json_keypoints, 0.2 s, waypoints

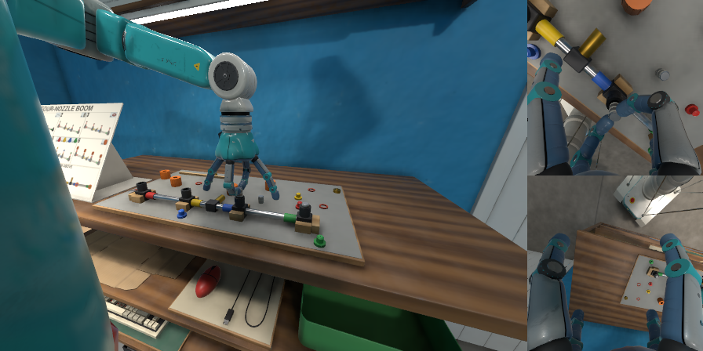R 418 -21 360, 0 0 -100, 0 100 0, 126, tips 0 -73 123, 72 0 123, 0 72 123, -72 0 123. L 338 356 74, 0 0 -100, 86 52 0, 10, tips 0 11 111, 80 0 120, 0 -12 111, -79 0 120. Base. Head 47 19. Camera 141 68 230, 64 69 -33, 73 -68 0
{"right": {"points": [418.2, -21.3, 480.1, 418.0, -94.3, 360.0, 417.9, 51.8, 360.1], "thumb": [0.0, -72.6, 123.2], "index": [72.4, 0.0, 123.3], "middle": [0.0, 72.4, 123.3], "ring": [-72.4, 0.0, 123.3]}, "left": {"points": [338.4, 355.8, 194.4, 351.1, 364.0, 74.4, 325.8, 348.7, 74.4], "thumb": [0.0, 11.2, 110.9], "index": [79.7, 0.0, 119.9], "middle": [0.0, -11.7, 111.0], "ring": [-78.8, 0.0, 120.1]}, "base": [0.0, 0.0, 0.000], "head": [0.820, 0.331]}

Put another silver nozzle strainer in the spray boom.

{"right": {"points": [418.2, -21.2, 480.0, 418.2, -94.2, 359.9, 418.0, 51.9, 360.0]}, "left": {"points": [338.4, 356.5, 190.1, 347.0, 362.2, 70.1, 329.9, 351.9, 70.1], "thumb": [0.0, 6.8, 108.5], "index": [79.5, 0.0, 120.0], "middle": [0.0, -5.3, 107.6], "ring": [-79.5, 0.0, 120.1]}}
